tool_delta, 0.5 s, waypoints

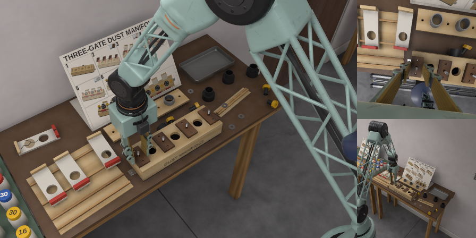R -120 1027 709, 0 100 0, 80 0 60, 43. Camera 1117, 1 77 64, 100 -1 0

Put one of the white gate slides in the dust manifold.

R500500500500500500511
